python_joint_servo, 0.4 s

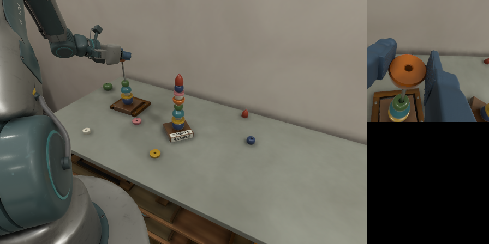R joints -44 46 96 -95 57 -41, 666 328 1044, 87 -33 -38, -35 -94 0, 43. Torso joints 232. Base. Camera -17 -240 1352, 73 32 -60, 42 -90 4
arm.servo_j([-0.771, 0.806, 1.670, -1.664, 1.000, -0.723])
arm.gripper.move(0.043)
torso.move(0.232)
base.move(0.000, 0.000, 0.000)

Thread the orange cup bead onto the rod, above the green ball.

arm.servo_j([-0.772, 0.871, 1.663, -1.701, 1.008, -0.654])
arm.gripper.move(0.034)
